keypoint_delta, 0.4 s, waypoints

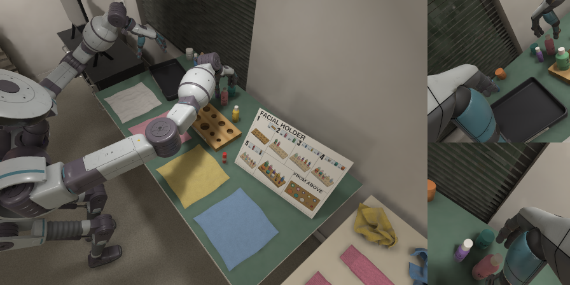R 50 927 1082, 1 100 0, 77 -1 64, 68, tips 21 14 153, 30 102 155, 6 102 155. L -345 813 1235, 0 100 0, -91 0 -42, 119, tips 22 14 152, 30 -130 154, 6 -130 154. Base. Camera 1054, -1 80 60, 100 1 0

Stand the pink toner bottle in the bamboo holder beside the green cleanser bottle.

R501547502497500498504500503t500500500i500500500m500500500 L500500500
